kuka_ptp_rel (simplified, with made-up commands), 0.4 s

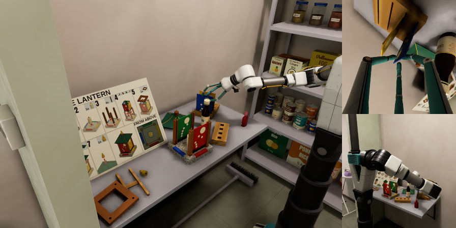R joints 46 41 -69 107 19 -54 -40, 709 -93 149, 72 26 -65, -37 93 -4, 17, tips 0 -15 199, 13 7 200, -13 8 200. Torso joints 522. Base. Camera -150 968 808, 64 -58 -50, -67 -74 1

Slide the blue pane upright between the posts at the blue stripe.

PTP_REL {A1 -0.10, A2 -0.08, A3 -0.02, A4 -0.11, A5 -0.14, A6 0.07, A7 0.04}
GRIP(11.2)
SET_thumb({thumb_x 0.0, thumb_y 4.2, thumb_z -0.1})
SET_index({index_x -4.2, index_y -3.2, index_z -0.1})
SET_middle({middle_x 4.3, middle_y -3.2, middle_z -0.1})
